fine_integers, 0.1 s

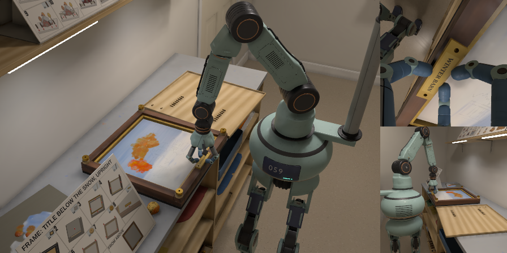R 168 -300 57, 1 -1 -100, -2 -100 1, 27, tips 0 -25 132, 16 11 131, -16 11 131. Base. Camera 1312 150 1110, -74 -32 -59, -41 91 1
16799,-29952,5661,31312,-365,94,2670,0,-2532,13240,1575,1111,13092,-1620,1077,13137,0,0,0

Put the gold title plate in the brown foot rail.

16708,-29844,5661,31309,-501,94,1166,0,-2223,13088,1539,845,13010,-1497,834,13031,13,-12,1
